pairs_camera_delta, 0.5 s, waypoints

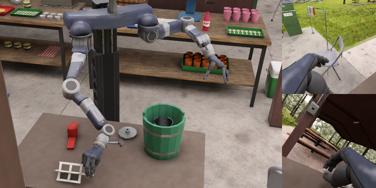R -237 376 1649, -21 97 -14, -29 -20 -94, 5, tips 15 36 124, 24 54 126, 6 56 125, -10 41 57, -21 40 52. L 418 -83 1973, -20 98 -2, -93 -19 31, 96, tips 15 12 123, 21 -106 124, 4 -106 125, -13 -107 122, -28 -104 102. Base. Camera 1236, 3 -86 -51

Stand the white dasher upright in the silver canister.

R: position x=-21 y=-53 z=-21 rotation rx=-6.1 ry=+10.0 rz=-17.9 grip=-5 thumb thumb_x=+2 thumb_y=+18 thumb_z=-6 index index_x=-2 index_y=-9 index_z=-3 middle middle_x=+0 middle_y=-6 middle_z=-3 ring ring_x=-1 ring_y=+2 ring_z=-1 little little_x=+0 little_y=+2 little_z=-2 | L: position x=-1 y=-1 z=+0 rotation rx=+0.1 ry=-0.1 rz=-0.2 | base forward=+0 left=+0 turn_left=+0.0
